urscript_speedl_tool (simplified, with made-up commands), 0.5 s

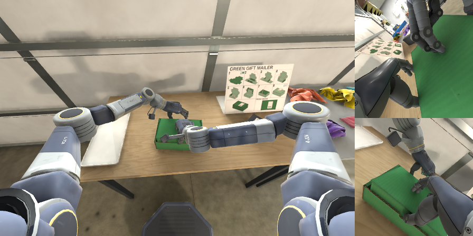R 9 518 342, -13 98 14, -13 -16 98, 63, tips 16 9 124, 24 85 126, 7 90 125, -10 40 63, -21 39 57. L 10 559 483, 27 96 11, -96 27 5, 64, tips 16 -8 124, 24 -88 125, 6 -86 125, -10 -40 66, -21 -39 59. Base. Head 0 49. Camera 1400, 0 75 66, 100 0 0

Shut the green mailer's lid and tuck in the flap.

right: speedl(in_tool([-0.004, -0.012, 0.024, 0.31, 0.08, 0.05]), a=5)
right: rq_move(110)
right: set_thumb([-0.001, -0.016, 0.001])
right: set_index([0.000, 0.004, 0.000])
right: set_middle([-0.001, 0.001, 0.000])
right: set_ring([0.000, -0.001, 0.008])
right: set_little([-0.002, -0.001, 0.005])
left: speedl(in_tool([0.000, 0.000, 0.000, 0.00, 0.00, 0.00]), a=5)
left: rq_move(89)
left: set_thumb([0.000, 0.000, 0.000])
left: set_index([-0.001, 0.001, 0.001])
left: set_middle([0.000, 0.000, 0.000])
left: set_ring([0.000, 0.000, 0.000])
left: set_little([0.000, 0.000, 0.000])
set_base([0.000, 0.000, 0.000])
set_head([0.00, 0.00])
